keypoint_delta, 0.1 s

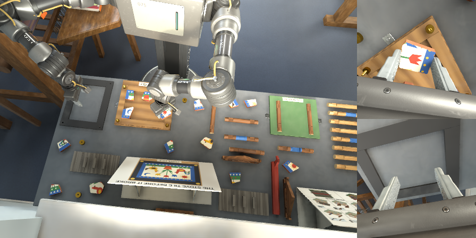R -461 1056 506, 0 100 0, -11 0 -99, 64. L -62 1087 443, 0 100 0, -79 0 -61, 54. Base. Camera 1179, 1 94 35, 100 -1 0

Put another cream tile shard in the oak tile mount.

R500500500 L444500506526500487470501512 B500500500
